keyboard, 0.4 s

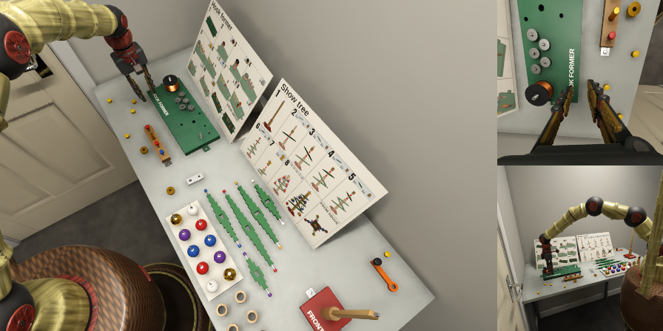R -365 796 710, 4 100 -1, -79 3 -62, 32. Base. Camera 877, 1 89 46, 100 -1 0

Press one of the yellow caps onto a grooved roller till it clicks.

> a58 f12 w12 i1 e17 j1
